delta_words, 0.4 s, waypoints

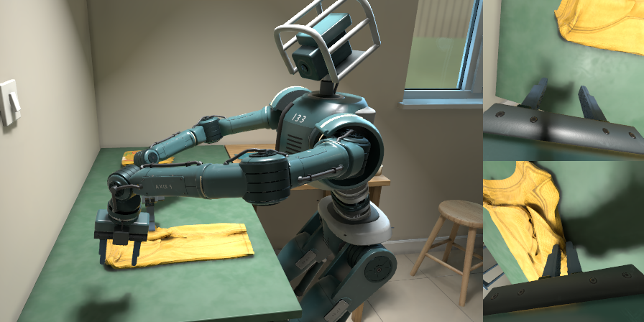R -257 596 1091, 13 89 -44, -23 46 86, 12. L -267 522 802, -19 97 15, 97 16 21, 58. Base. Camera 616, 1 33 95, 100 -3 0

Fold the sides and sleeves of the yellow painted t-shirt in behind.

R right 1 up 3 near 2 tipaway 2 open 22 L right 0 B500500500
